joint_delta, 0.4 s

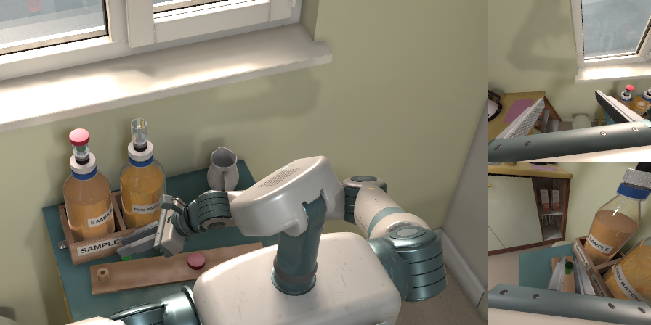R joints 54 20 -81 107 -144 46 26, 568 159 114, 34 71 -61, 90 -43 0, 20. L joints 29 100 19 126 87 -85 -137, 479 518 624, 79 15 -59, 15 -99 -5, 128. Torso joints 707. Base. Camera -583 375 1598, 64 -28 -72, -36 -93 5

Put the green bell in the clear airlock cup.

R606515544562602583529495 L500501500499501500500500 B500500500
